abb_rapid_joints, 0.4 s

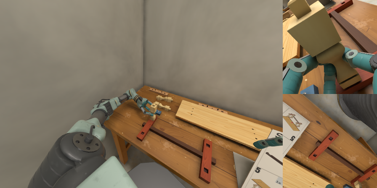R joints 112 35 -74 120 -107 132 112, 352 -136 326, 0 0 -100, -37 93 0, 142, tips 0 -82 147, 71 41 147, -71 41 147. L joints 42 53 -39 55 -80 114 136, 494 339 82, 5 -97 -25, -100 -6 5, 7, tips 0 24 146, 5 -3 146, -5 -3 146. Torso joints 330. Base. Head 45 35. Camera 88 64 582, 58 58 -57, 70 -71 0
T_ROB_R: MoveAbsJ [111.8,35.1,-73.5,120.2,-107.5,131.9,111.9], vmax, fine, tool0;
T_ROB_R: g_MoveTo 142.1;
T_ROB_R: Set_thumb [0.0,-81.8,146.7];
T_ROB_R: Set_index [70.7,40.8,146.7];
T_ROB_R: Set_middle [-70.7,40.8,146.7];
T_ROB_L: MoveAbsJ [41.7,53.3,-38.8,55.3,-80.0,114.4,135.6], vmax, fine, tool0;
T_ROB_L: g_MoveTo 7.2;
T_ROB_L: Set_thumb [0.0,23.6,145.7];
T_ROB_L: Set_index [5.0,-2.9,145.7];
T_ROB_L: Set_middle [-4.6,-2.8,145.7];
Set_torso [329.9];
Set_base [0.0,0.0,0.0];
Set_head [44.6,34.7];

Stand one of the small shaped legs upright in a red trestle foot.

T_ROB_R: MoveAbsJ [111.8,35.0,-73.6,120.2,-107.5,131.9,111.9], vmax, fine, tool0;
T_ROB_R: Set_index [70.7,40.8,146.8];
T_ROB_R: Set_middle [-70.7,40.8,146.8];
T_ROB_L: MoveAbsJ [41.7,53.0,-39.2,54.6,-80.2,114.6,134.9], vmax, fine, tool0;
T_ROB_L: g_MoveTo 0.0;
T_ROB_L: Set_thumb [0.0,19.5,143.7];
T_ROB_L: Set_index [9.1,-4.9,142.7];
T_ROB_L: Set_middle [-8.5,-4.8,142.7];
Set_base [0.0,-0.1,0.0];
